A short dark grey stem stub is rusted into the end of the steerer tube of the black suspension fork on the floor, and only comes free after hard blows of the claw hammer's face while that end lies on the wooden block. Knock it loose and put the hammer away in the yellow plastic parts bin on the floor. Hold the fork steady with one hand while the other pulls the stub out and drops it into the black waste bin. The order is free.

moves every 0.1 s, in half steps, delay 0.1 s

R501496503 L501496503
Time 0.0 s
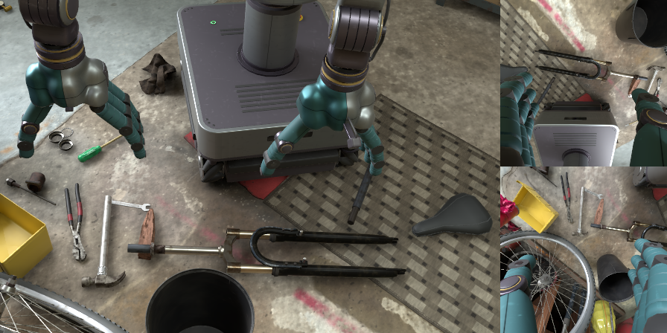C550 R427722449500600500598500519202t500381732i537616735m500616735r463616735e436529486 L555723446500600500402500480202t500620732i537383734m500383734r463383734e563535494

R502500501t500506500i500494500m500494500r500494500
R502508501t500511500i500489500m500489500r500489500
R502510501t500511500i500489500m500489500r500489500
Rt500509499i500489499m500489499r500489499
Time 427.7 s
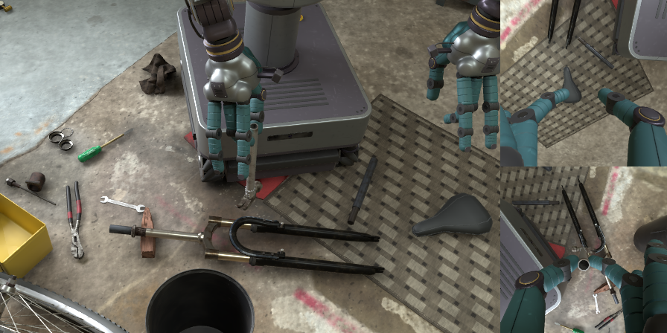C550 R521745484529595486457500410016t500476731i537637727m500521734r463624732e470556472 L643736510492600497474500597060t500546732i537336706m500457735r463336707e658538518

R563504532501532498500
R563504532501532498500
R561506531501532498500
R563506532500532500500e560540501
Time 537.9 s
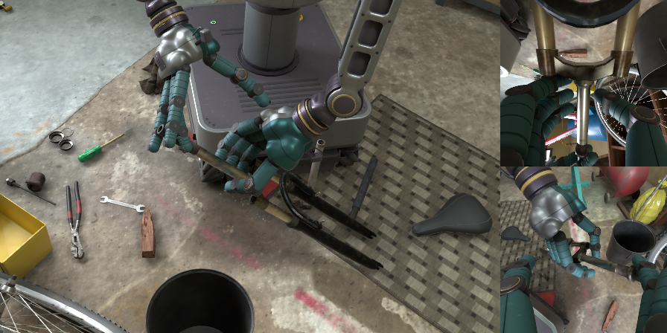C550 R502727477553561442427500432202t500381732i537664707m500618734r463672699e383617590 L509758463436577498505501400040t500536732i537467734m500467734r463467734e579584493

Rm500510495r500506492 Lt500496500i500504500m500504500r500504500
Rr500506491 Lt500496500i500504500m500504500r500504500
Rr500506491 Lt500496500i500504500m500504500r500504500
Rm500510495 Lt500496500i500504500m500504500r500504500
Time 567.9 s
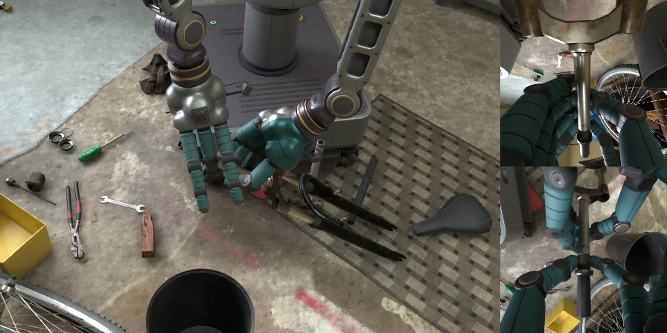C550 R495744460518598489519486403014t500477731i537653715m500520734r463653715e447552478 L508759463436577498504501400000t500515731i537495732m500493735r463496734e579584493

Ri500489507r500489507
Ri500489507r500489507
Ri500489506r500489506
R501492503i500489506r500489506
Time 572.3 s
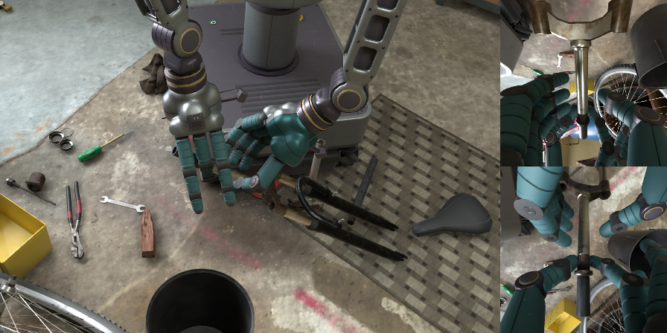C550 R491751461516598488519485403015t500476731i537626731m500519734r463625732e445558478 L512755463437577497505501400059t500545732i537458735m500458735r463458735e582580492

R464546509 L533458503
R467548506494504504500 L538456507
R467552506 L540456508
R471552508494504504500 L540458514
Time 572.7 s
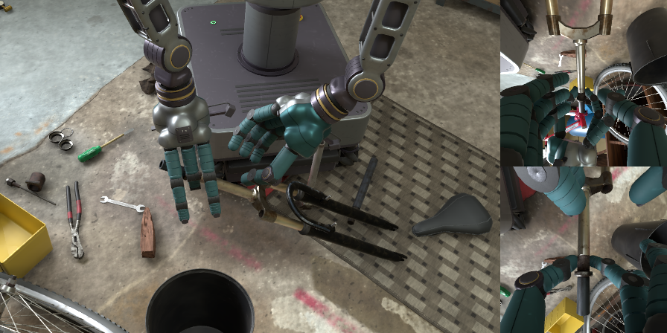C550 R484764462514598486517483403015t500476731i537626731m500519734r463625732e440570481 L519747463437577497505501400059t500545732i537458735m500458735r463458735e587572491

R472552506e470574526 L540460519
R475556509494504504500e473576528 L540462523
R475556507492504503500e480574527 L540462525501500498500e513462501
R477556508e488572525 L541462526502500494500e504456502
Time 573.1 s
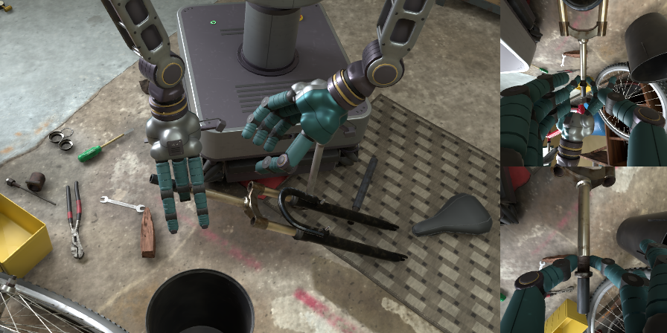C550 R478777463512598483515481403015t500476731i537626731m500519734r463625732e435584486 L527739467437578497505501400059t500545732i537458735m500458735r463458735e593563490

R477554510494504504500e492572525 L540462525501500492500e499452502
R477554508494504504500e496574526 L538464524501500487500e494448504
R481556510494504504500e497574529 L534466527501500483500e488444504
R482558508494504504500e498574532 L532464526501500481500
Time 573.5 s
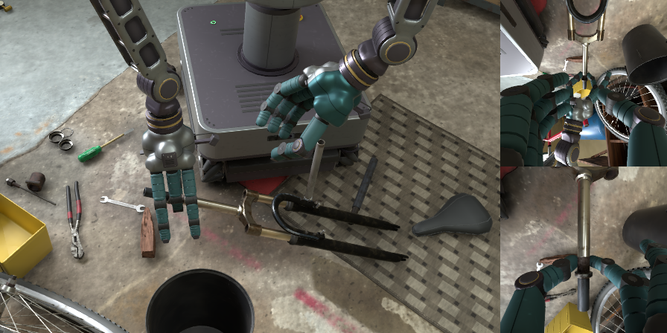C550 R473791464510598480514479403014t500476731i537626731m500519734r463625732e433598491 L535732471443582496507500400059t500545732i537458735m500458735r463458735e596552491

R484556508494506504500 L532464526501500481500
R485556509494506504500 L532466526501500481500
R487556510494504504500 L530468527501500481500
R487558510494504504500 L528470527501500483500
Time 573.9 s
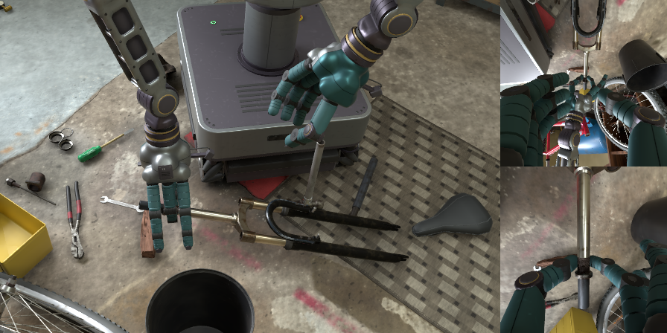C550 R469805465507597478511477403014t500476731i537626731m500519734r463625732e434612497 L542726476454589495508498400059t500545732i537458735m500458735r463458735e596540492

R490560509494506504500 L527474524501500483500
R488560508496506505500 L523476522502500486500
R491558507496504505500 L520478521501500487500
R493552506496504505500 L520482519501498487500
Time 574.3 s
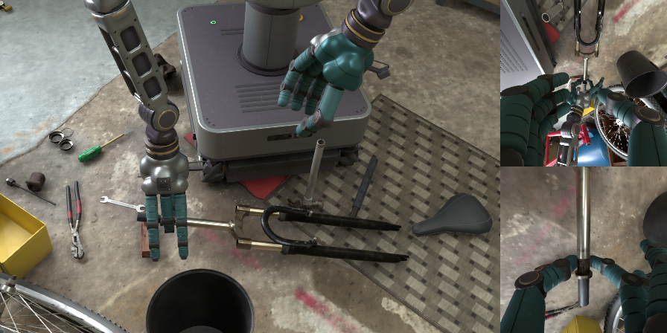C550 R467820466505597476508476403014t500476731i537626731m500519734r463625732e438626504 L547721480464593495508497400059t500545732i537458735m500458735r463458735e589530494

R496544505496504505500 L515484517500500489500
R497530503 L512486513499500491500
R499518502 L510488513501500492500
R499504502497502503500
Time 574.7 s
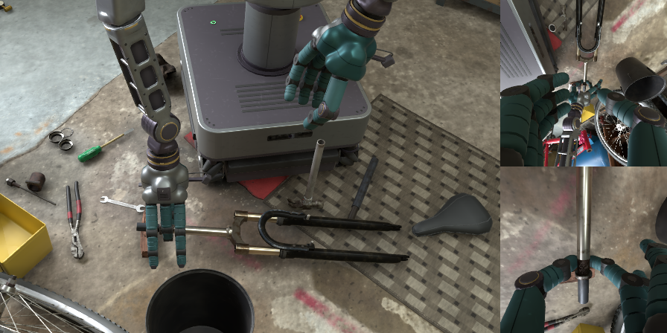C550 R466831467503597475507475403014t500476731i537626731m500518734r463625732e445638510 L551719483470595494509496400059t500545732i537458735m500458735r463458735e580524496

L503494503
hold
hold
hold
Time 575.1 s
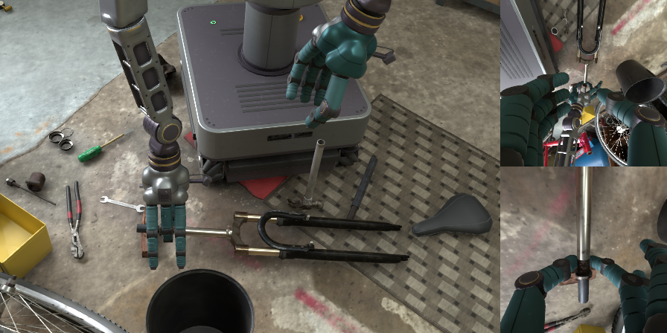C550 R466832467502597474506474404014t500476731i537626731m500518734r463625732e446640511 L551718483472596495509497400059t500545732i537458735m500458735r463458735e579523496

hold
hold
L500498504
hold
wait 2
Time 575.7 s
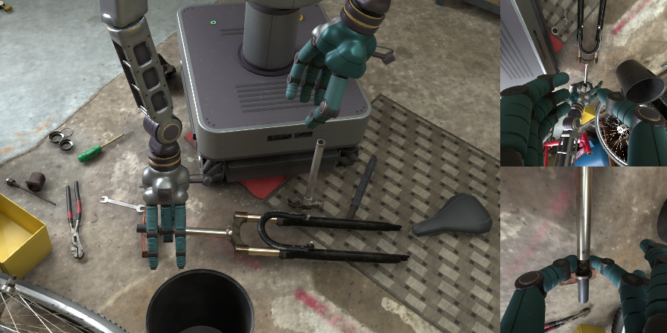C550 R466832467502597474506474404014t500476731i537626731m500518734r463625732e446640511 L551718483472596495509497400059t500545732i537458735m500458735r463458735e579523496

R496492500
R489498500
R485504500499502502500
R482506501
R490508503
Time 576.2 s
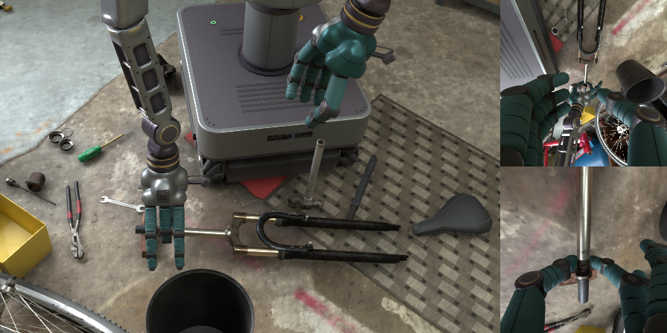C550 R464834467502597474506474404014t500476731i537626731m500518734r463625732e447642512 L551718483472596495509497400059t500545732i537458735m500458735r463458735e579523496

R495508502
R499506502
R501502503
R502500501
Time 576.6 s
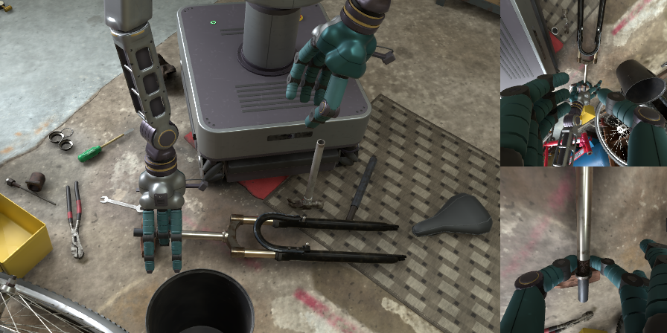C550 R463838467502597474506474404014t500476731i537626731m500518734r463625732e449646515 L551718483472596495509497400059t500545732i537458735m500458735r463458735e579523496

R502498501
hold
hold
R499488502
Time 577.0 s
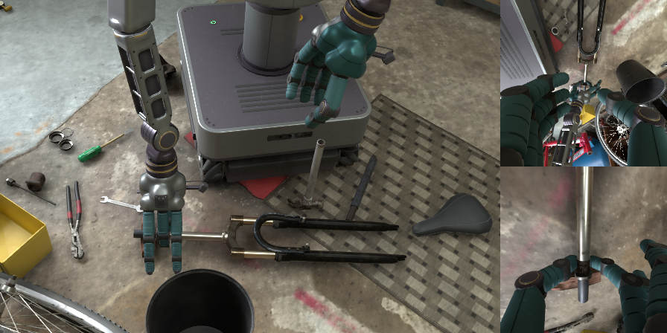C550 R463839467502596474506474404013t500476731i537626731m500518734r463625732e451647516 L551718483472596495509497400059t500545732i537458735m500458735r463458735e579523496

hold
hold
hold
R500496500t500515494i500499501m500477490
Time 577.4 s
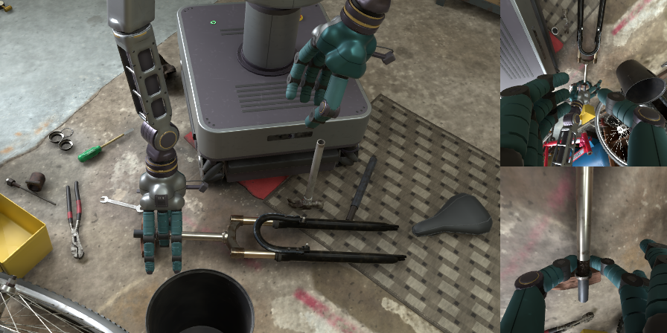C550 R463839467502596474506474404013t500476731i537626731m500518734r463625732e450647516 L551718483472596495509497400059t500545732i537458735m500458735r463458735e579523496

Rt500506498i500499500m500490497
Rt500499500i500500499m500501500
Rt500498500i500501500m500502500
Rt500498500i500501500m500502500
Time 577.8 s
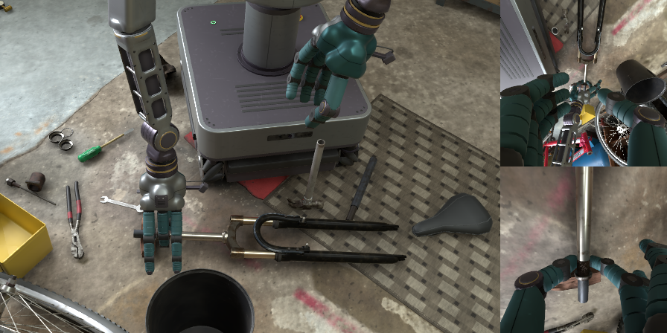C550 R463839467502596474506474404015t500475731i537624731m500519734r463625732e451647517 L551718483472596495509497400059t500545732i537458735m500458735r463458735e579523496

Rt500498500m500502500
Rt500496500i500502499m500505500r500503499
Rt500488500i500520489m500513500r500519490
Rt500487500i500526485m500514500r500522488
Rt500491500i500526484r500522487
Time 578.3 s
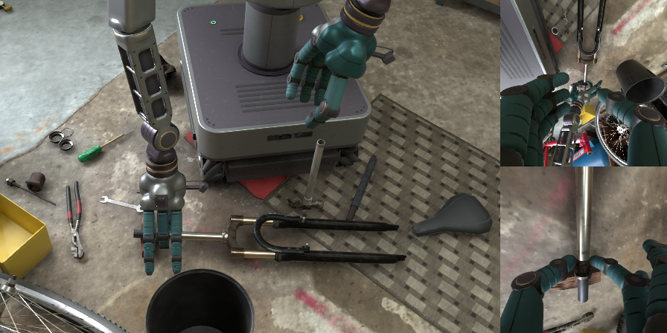C550 R463839467502596474506474404032t500468732i537636726m500528734r463635727e451647516 L551718483472596495509497400059t500545732i537458735m500458735r463458735e579523496

Ri500519486r500520485
Ri500513490r500517487
Ri500509493
Ri500505496r500506495
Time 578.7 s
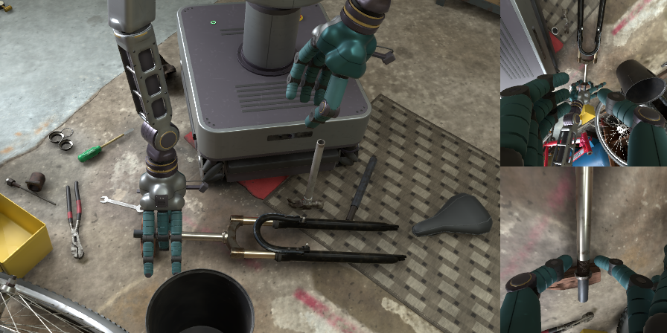C550 R463839467502596474506474404046t500461732i537661709m500535734r463660710e451647516 L551718483472596495509497400059t500545732i537458735m500458735r463458735e579523496

Rr500502498
hold
Ri500501499
hold
Ri500502498
hold
R501496498
Ri500503497
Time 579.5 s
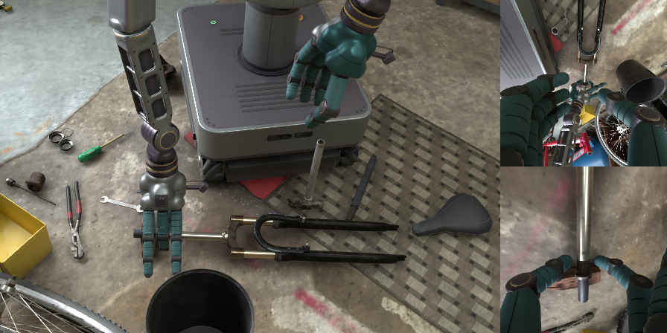C550 R463839467502596474506474404046t500461732i537662709m500535734r463664707e451647516 L551718483472596495509497400059t500545732i537458735m500458735r463458735e579523496

hold
R500494500
hold
Ri500504496
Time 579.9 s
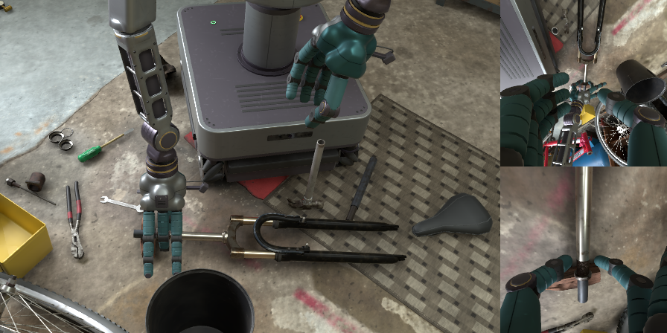C550 R463839467502596474506474404046t500461732i537661709m500535734r463664707e451647516 L551718483472596495509497400059t500545732i537458735m500458735r463458735e579523496

R501488503
R501470509
R498444514
R492420519
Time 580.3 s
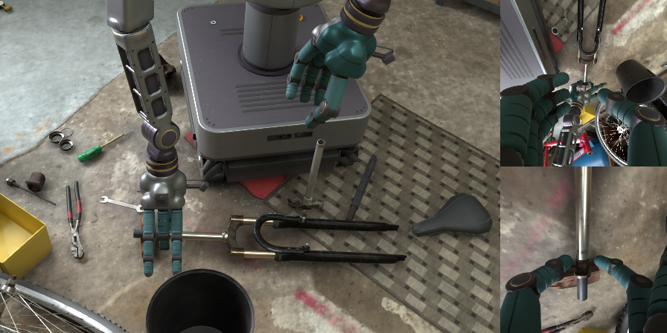C550 R463837467501596473506473404046t500461732i537661710m500535734r463664707e449645515 L551718483472596495509497400059t500545732i537458735m500458735r463458735e579523496

R482406517
R469400511503500499500
R460402507
R452404502507500499500e449404466
